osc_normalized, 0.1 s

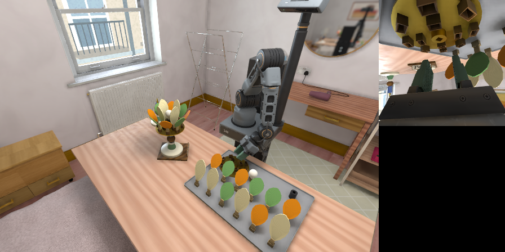R 334 129 893, 45 -42 -79, 67 74 0, 38. Base. Camera 1068 467 1573, -61 -58 -54, -69 73 -1

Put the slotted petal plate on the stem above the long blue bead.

[0.004, -0.003, -0.016, 0.000, 0.000, 0.000, 0.18, 0.000, 0.000, 0.000]
